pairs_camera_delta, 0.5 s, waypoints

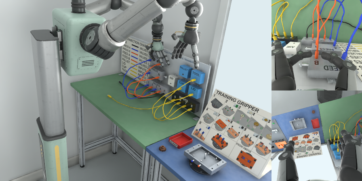R 241 -145 1218, -6 90 42, -48 -40 78, 126, tips 0 -75 145, 23 74 147, 0 74 147, -23 74 147. L 138 -198 1747, -1 89 46, -60 -38 71, 22, tips 0 21 129, 23 -97 134, 0 -19 130, -23 -102 130. Base. Camera 1707, 6 -90 -42

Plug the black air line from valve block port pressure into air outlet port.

R: position x=+0 y=+0 z=+0 thumb thumb_x=+0 thumb_y=+0 thumb_z=+0 index index_x=+0 index_y=+0 index_z=+0 middle middle_x=+0 middle_y=+0 middle_z=+0 | L: position x=-86 y=-13 z=-15 rotation rx=+0.3 ry=-9.1 rz=-4.6 grip=-2 thumb thumb_x=+0 thumb_y=-1 thumb_z=+0 index index_x=+0 index_y=-6 index_z=-5 middle middle_x=+0 middle_y=+1 middle_z=+0 ring ring_x=+0 ring_y=-1 ring_z=-1 | base forward=+0 left=+0 turn_left=+0.0
